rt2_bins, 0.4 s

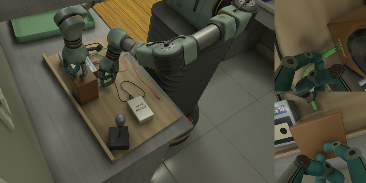R 626 6 939, 0 0 -100, 69 72 0, 23, tips 0 28 102, 13 8 148, -13 8 148. L 525 3 813, 37 5 -93, 91 16 38, 13, tips 0 -29 102, 7 -2 143, -5 -5 143. Base. Camera 786 586 1578, -39 -48 -79, -84 53 10

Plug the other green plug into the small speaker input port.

0 125 128 128 128 128 128 212 128 128 128 130 120 124 128 121 124 136 129 130 128 122 129 255 128 128 128 128 128 128 128 128 128 128 128 128
